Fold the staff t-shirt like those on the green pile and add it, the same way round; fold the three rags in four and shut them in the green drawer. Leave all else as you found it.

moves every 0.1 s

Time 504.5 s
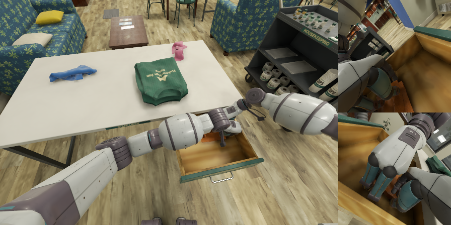C555 R572681359494598517402498479016t521540654i530577654m506576654e648583268 L576681337499598518402502480018t521461653i530422655m506423654e442633294 E500555

L502500500i500502500m500501500
L501500500
hold
hold
hold
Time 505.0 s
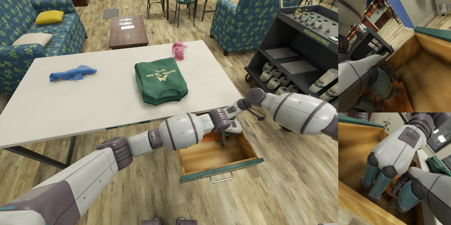C555 R572681359494598517402498479016t521540654i530576655m506576654e648583268 L577681337499598518402502480017t521461653i530424655m506424654e443633294 E500555

R500492500 L500492500500499500500
R500484500499499499500 L500484499
R500475500 L499475498
R498471498499500500500e506485499 L498470496499500500500
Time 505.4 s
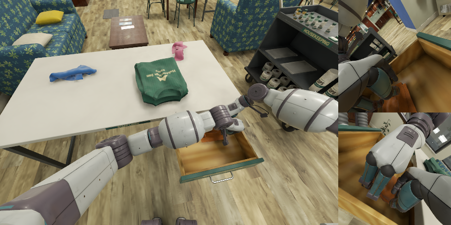C555 R572673359495599516402498479016t521540654i530576655m506576654e650581268 L576673337499598518402502479017t521461653i530424655m506424654e443632295 E500555

R495468496499500500500e507483498 L495468495
R491469494498500500500e506486499 L492469493498500501500
R488471493 L488471491
R487471493 L487471492499500500500
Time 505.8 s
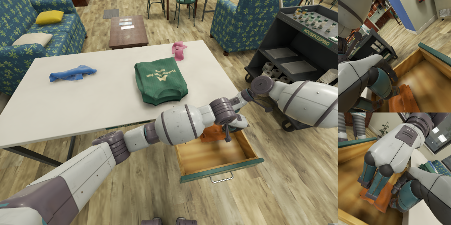C555 R568659356495599515402498479016t521540654i530576655m506576654e652574267 L572659333498599516402502479017t521461653i530424655m506424654e440629298 E500555

R485471493499500500500 L485472491
R482473493498500500500 L484473490498500500500
R481475494498500500500 L483474490497500500500
R480475495498500500500 L482474491497500500500
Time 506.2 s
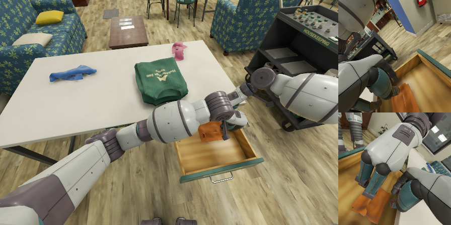C555 R560648353496599513402498479016t521540654i530576655m506576654e653571268 L565648329499599513402502479017t521461653i530424655m506424654e435628299 E500555

R479476495497500500500e497493510 L480476491497500500500
R477477495497500500500 L478478491497500500500
R475479494497500499500 L477479491
R475481494 L476481490497500500500
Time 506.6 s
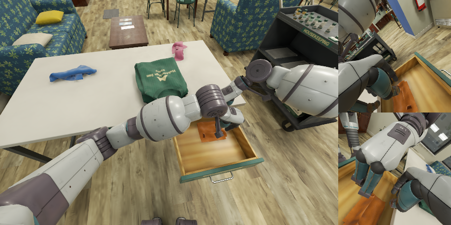C555 R552639351496600509402498479016t521540654i530576655m506576654e652569272 L557639326500599511402502479017t521461653i530424655m506424654e427626300 E500555

R477484495498500500500 L477483491
R479487496498500500500 L480486493498500500500
R484491497498500500500 L485490495498500500500e487495502
R489494498 L489494496
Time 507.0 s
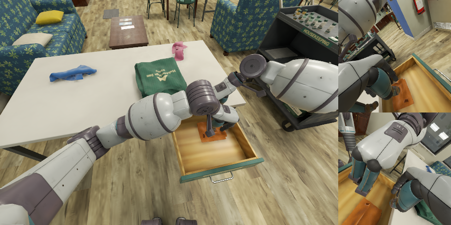C555 R543633349497600506402499479016t521540654i530576655m506576654e649570276 L548633322501600508402502479017t521461653i530424655m506424654e420625300 E500555

R494497499
R498499499 L499499499
L500500500
hold
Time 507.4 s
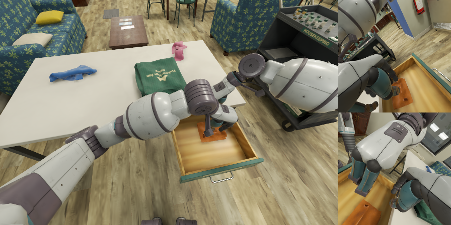C555 R541633348497600506402498479016t521540654i530576655m506576654e649570277 L547632322500600507402502479017t521461653i530424655m506424654e419624300 E500555

hold
hold
R502496500499504501500t500497500i500503500m500503500 L491497502499498500500t500503500i500497500m500496500
R503491499499509501500t500494500i500507500m500507500 L482493503499496499500t500507500i500493500m500493500
R504486499499513501500t500493500 L471490505499494498500
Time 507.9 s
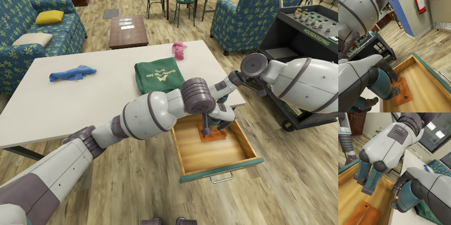C555 R542631348496600506401497485021t521537654i530579654m506579654e650569275 L543631322501600507403502476022t521463653i530421655m506420654e416624299 E500555

R504483499499516501500e511487486 L464488507499493498500
R503482499498518502500t500498500e511486485 L460487510499493498500
R502484499498519502500e510488485 L460488511498492498500
R502487500498518502500e509489487 L460490512498492498500
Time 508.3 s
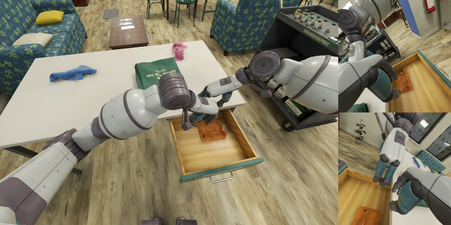C555 R543624348496600504401495511030t521533654i530583655m506583654e654564270 L527626326504600505406505466030t521467653i530417655m506417654e401623295 E500555

R502488500499518502500e508491487 L459491513498492499500
R501489500499518502500 L458491514498493499500
R500491500499518502500 L457492515499492499500
R499494500500518502500 L455493515500489498500
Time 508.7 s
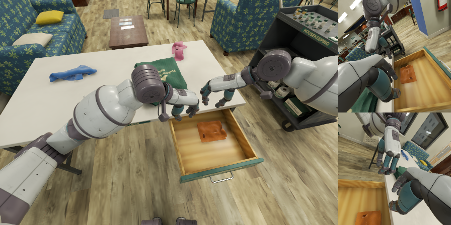C555 R544619348494600503408493538030t521533654i530583655m506583654e657560264 L509622332506600503411507455030t521467653i530417655m506417654e386619288 E500555

R498496501501518502500 L454494517501487498500
R494497504501517502500 L452494519501485499500
R490497506502517502500 L452495520502484499500
R488498509502516501500 L452495522502485499500
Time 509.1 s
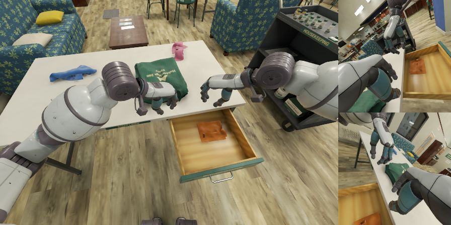C555 R542618350492600506421490560030t521533654i530583655m506583654e658560263 L489619340508599507423510437030t521467653i530417655m506417654e370615278 E500555

R485498511502516501500 L453496522502485499500
R483498513502516502500e491509516 L453496524502485499500
R481498513502515502500 L454497524502486499500
R480498514503515501500 L454497525502486499500
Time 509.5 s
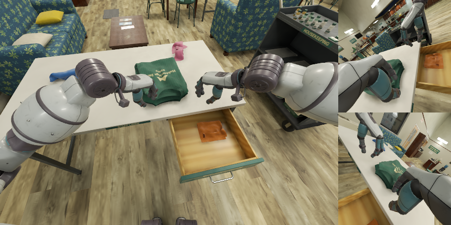C555 R535617355492599510437487577030t521533654i530583655m506583654e654565269 L469617350508599511438513422030t521467653i530417655m506417654e359610268 E500555

R479499515503515501500 L455498525502486499500
R481500514502513501500 L459499523502488499500
R483500512501511501500 L465499520502490499500
R487499510501509501500 L473500515501492499500
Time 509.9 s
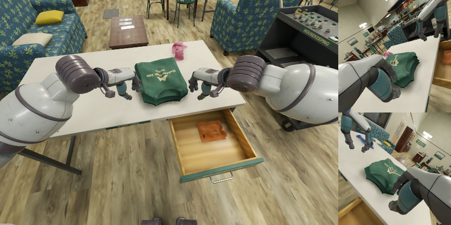C555 R527616361492599514454484587030t521533654i530583655m506583654e647572278 L451616360508599514453516413030t521467653i530417655m506417654e352605260 E500555

R491500507501506500500 L482500511501494500500
R495500503 L491500505
R498501500501501500500
L500500500
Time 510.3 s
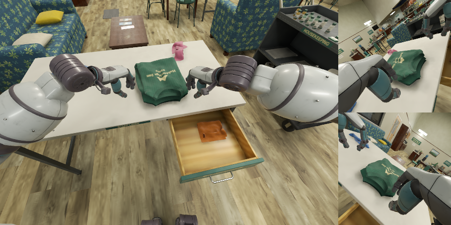C555 R524616363492599515459483589030t521533654i530583655m506583654e644575281 L446616363507599515458517411030t521467653i530417655m506417654e350604259 E500555

hold
hold
R500500500 B501502501
B502505501
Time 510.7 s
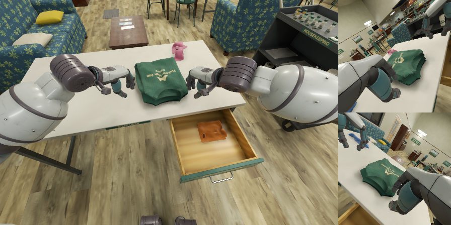C555 R524616363492598516459483589030t521533654i530583655m506583654e644575281 L446616363507599516458517411030t521467653i530417655m506417654e350604259 E500555

B504508502
B505510503
B507513504
B508516504
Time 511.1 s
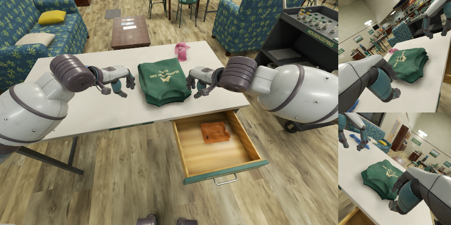C555 R524616363492598516459482589030t521533654i530583655m506583654e644575281 L446616363507599516458517411030t521467653i530417655m506417654e350604259 E500555

B510519505
B511522506
B512525506
B513527507
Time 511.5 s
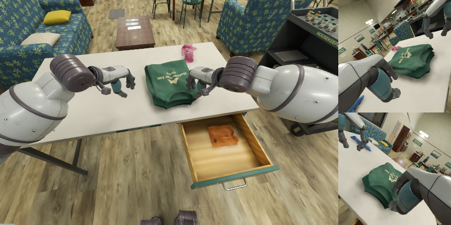C555 R524616363492598516459483589030t521533654i530583655m506583654e644575281 L446616363507599516458517411030t521467653i530417655m506417654e350604259 E500555

B514529507
L500500500 B515531508
B516533509
B517535509
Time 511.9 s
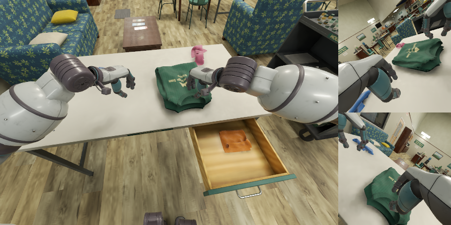C555 R524616363492598516459483589030t521533654i530583655m506583654e644575281 L446616363507599516458517411030t521467653i530417655m506417654e350604259 E500555

B518536509
B519537510
B519539511
B519540510
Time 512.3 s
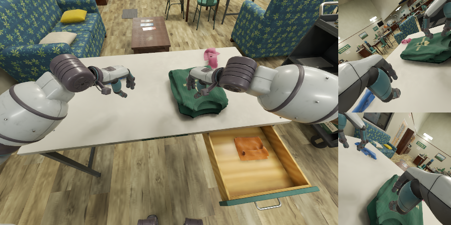C555 R524616363492598516459483589030t521533654i530583655m506583654e644575281 L446616363507599516458517411030t521467653i530417655m506417654e350604259 E500555

B520540510
B520540511
B520540511
B519540510
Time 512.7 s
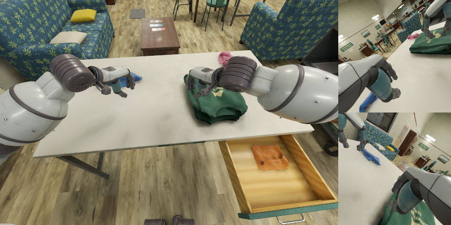C555 R524616363492598516459483589030t521533654i530583655m506583654e645575281 L446616363507599516458517411030t521467653i530417655m506417654e350604259 E500555

B519540510
B519539510
B519538510
B519537510
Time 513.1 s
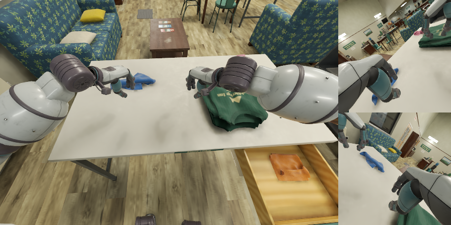C555 R524616363493598516459483589030t521533654i530583655m506583654e645575281 L446616363507599516458517411030t521467653i530417655m506417654e350604259 E500555

B518536510
B517535509
B516533509
B515531508
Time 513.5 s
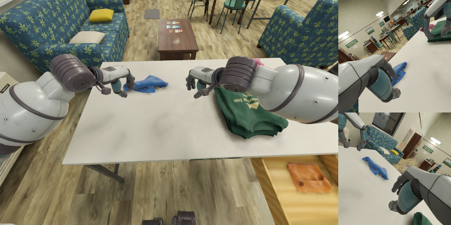C555 R524616363493598516459483589030t521533654i530583655m506583654e645575281 L446616363507599516458517411030t521467653i530417655m506417654e350604259 E500555

B514529508
B513526507
B512523506
B510521505
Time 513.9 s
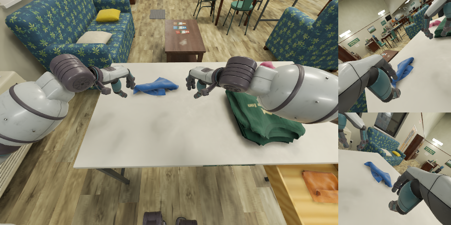C555 R524616363493598516459483590030t521533654i530583655m506583654e645575281 L446616363507599516458517411030t521467653i530417655m506417654e351604259 E500555

B509519505
B508516504
B507513503
B505510503
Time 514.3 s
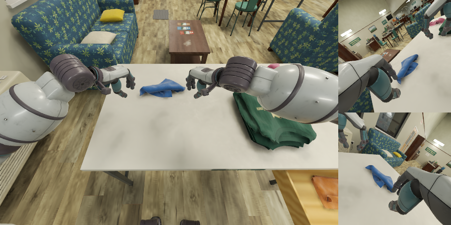C555 R524616363493598516459483589030t521533654i530583655m506583654e645575281 L446616363507599516458517411030t521467653i530417655m506417654e351604259 E500555

B503507502
hold
hold
hold
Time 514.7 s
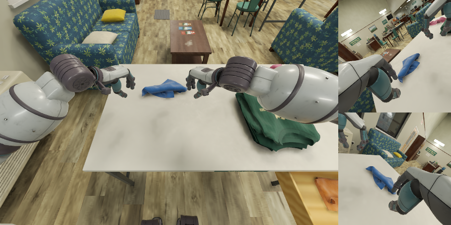C555 R524616363493598516459483589030t521533654i530583655m506583654e645575281 L446616363507599516458517411030t521467653i530417655m506417654e351604259 E500555

hold
hold
hold
hold
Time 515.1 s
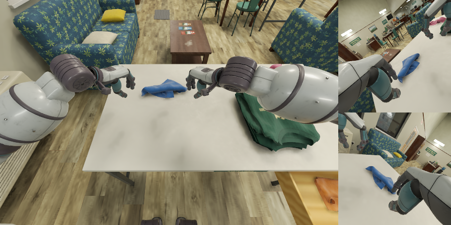C555 R524616363492598516459483589030t521533654i530583655m506583654e645575281 L446616363507599516458517411030t521467653i530417655m506417654e350604259 E500555

hold
hold
R498502503500496500500t500501500i500499500m500499500 L502501507500503500500t500495500i500504500m500503500
R495503507499492499500 L503501515499507501500t500494500i500506500m500506500
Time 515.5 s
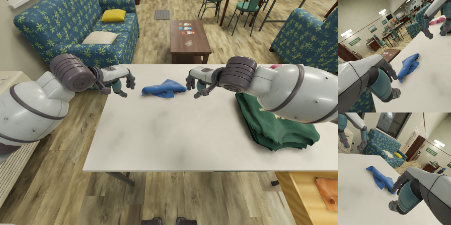C555 R524616363492598516457483589030t521533654i530583655m506583654e644575281 L446616364507599516457517412029t521467653i530417655m506417654e351605260 E500555

R493506511498488498500 L506503523498510501500t500494500m500505500
R491507513498484498500 L508504528498512502500t500495500i500506500m500505500
R490508514498483498500 L511505531498513502500t500495500i500505500m500505500
R490508514498483498500 L513505531498514502500t500498499i500502499m500501500
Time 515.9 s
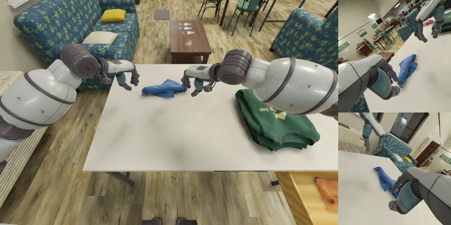C555 R520619368493599511438487578028t521534654i530582655m506582654e642573286 L450618375507599511442513420015t521460653i530425655m506424654e356604271 E500555

R490508514498483499500 L515506530498514501500t501492498i500505498m500503499
R489509514498483499500 L515506530499513501500t500501500i500501500m500499500
R488509514498483498500 L517507530499513502500t500496499i500504500m500502500
R488510514498484498500e484496520 L519508530498513502500t500492498i500506499m500503499
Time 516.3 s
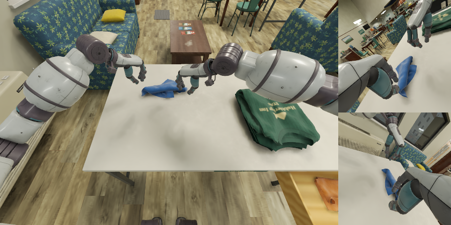C555 R515623373493600506420491560028t521534654i530582655m506582654e636572293 L456621387506600507426509433010t522456653i530428654m506425654e365604285 E500555

R488510514498484498500 L520508530498513501500t501487496i500509497m500505498
R488510514498483498500 L520509530498513501500t500504502i500497501m500500501
R488510515499483498500 L522509531499513502500
R487510515499484499500 L525509532500512502500
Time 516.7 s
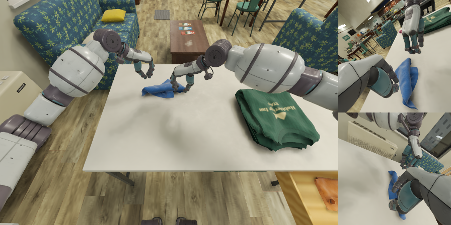C555 R510627380495600503408495538028t521534654i530582655m506582654e628573302 L465625400505600502414505449006t522454653i530429654m506427654e379602299 E500555

R486510515499486499500 L528509532500510501500t500503500m500499500
R486509514500487499500 L530510532500509501500i500499500
R486509514500488499500 L531510531500508501500
R487511514500488499500 L532511530501508501500
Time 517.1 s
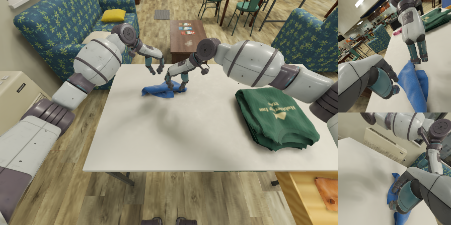C555 R504631386496600501402496519028t521534654i530582655m506582654e618576310 L478630414504600501408504462010t522457653i530427655m506427654e397599312 E500555

R486514513500487499500 L533515527501509501500
R486517511500487499500 L532519523500509501500
R488520509500491499500e478507512 L525524515500506501500
R492522506500495499500e485507507 L517526508501502501500
